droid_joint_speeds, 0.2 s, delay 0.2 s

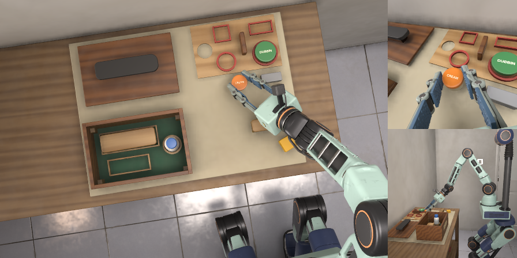R joints 21 29 14 129 124 30 20, 579 51 68, 66 39 -64, 50 -87 -1, 40. Torso joints 241. Base. Camera 389 236 1406, 7 -3 -100, -22 -98 1

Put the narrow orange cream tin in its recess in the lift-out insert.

[-0.04, 0.26, 0.10, -0.38, -0.07, -0.19, 0.09, 0.99, 0.001, 0.000, 0.000, 0.00]
